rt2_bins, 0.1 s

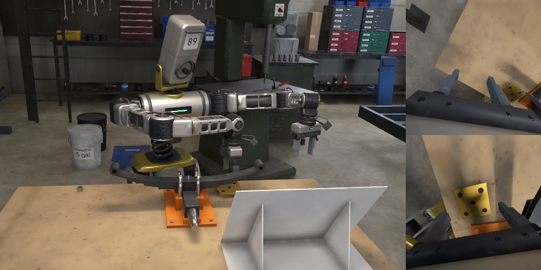R 335 133 85, 0 0 -100, 97 -23 0, 110. L 460 379 181, 0 0 -100, 5 -100 0, 64. Base. Camera 1520 -584 720, -85 42 -33, 43 90 3

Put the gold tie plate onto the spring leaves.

0 128 128 127 128 128 128 0 128 128 128 128 128 128 107 128 128 128
